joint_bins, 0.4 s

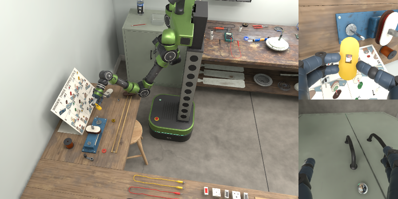R joints 53 -16 109 -38 -94 -52, 217 -531 598, 17 -37 -91, 98 12 13, 126, tips 0 -75 146, 12 74 147, -12 74 147. L joints 27 24 112 -41 -85 -138, 541 568 917, 22 35 -91, 10 92 38, 26, tips 0 22 128, 12 -21 130, -12 -22 130. Torso joints 458. Base. Camera -21 1511 2175, 12 -64 -76, -99 -17 -1

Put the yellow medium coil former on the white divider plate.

128 128 128 128 128 128 255 128 128 128 128 128 128 128 128 128 152 176 62 137 99 104 22 128 128 128 128 128 128 128 128 128 128 128 128 128
